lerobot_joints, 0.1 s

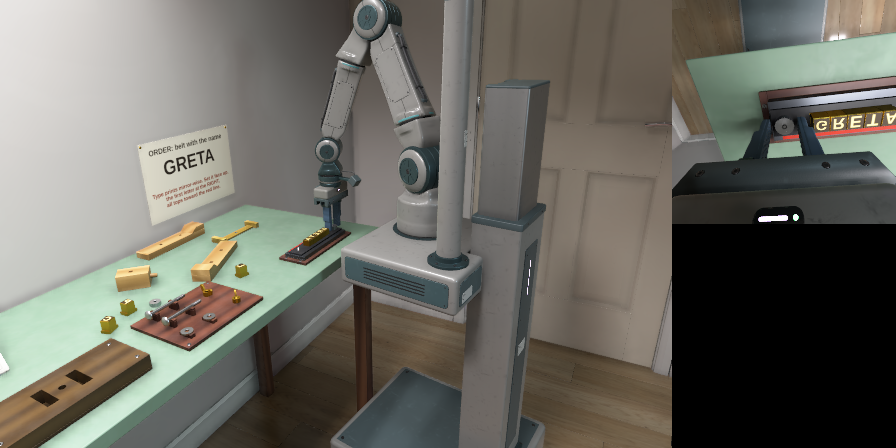R joints 19 22 23 144 -29 18 -156, 358 11 37, 0 -1 -100, -11 99 -1, 35. Torso joints 492. Base. Camera -496 1050 545, 59 -73 -35, -79 -62 -4
{"j1.pos": 19.0, "j2.pos": 21.5, "j3.pos": 23.2, "j4.pos": 144.0, "j5.pos": -28.7, "j6.pos": 18.2, "j7.pos": -155.8, "grip.pos": 32, "t1.pos": 491.7, "forward.pos": 0.0, "left.pos": 0.0, "turn_left.pos": 0.0}

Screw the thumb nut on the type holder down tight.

{"j1.pos": 18.9, "j2.pos": 21.5, "j3.pos": 23.2, "j4.pos": 144.0, "j5.pos": -28.7, "j6.pos": 18.2, "j7.pos": -155.8, "grip.pos": 0, "t1.pos": 491.6, "forward.pos": 0.2, "left.pos": 0.0, "turn_left.pos": 0.0}
